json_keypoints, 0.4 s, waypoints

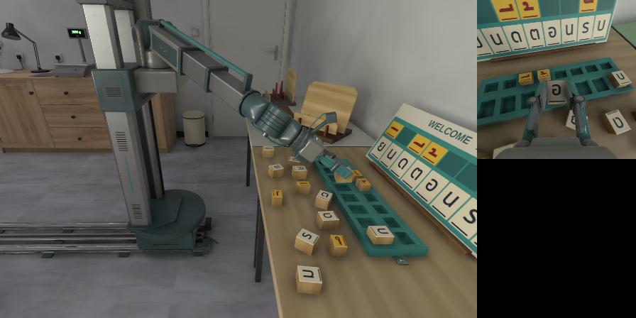R 677 -628 96, 83 -18 -52, -20 -98 2, 33. Base. Camera 372 -1203 421, 3 89 -46, 100 -3 1
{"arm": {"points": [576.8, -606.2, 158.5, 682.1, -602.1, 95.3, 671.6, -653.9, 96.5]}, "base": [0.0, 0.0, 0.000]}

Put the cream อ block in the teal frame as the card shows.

{"arm": {"points": [608.6, -656.3, 161.4, 698.4, -647.2, 81.8, 698.3, -667.2, 81.9]}, "base": [-0.1, 0.0, 0.000]}
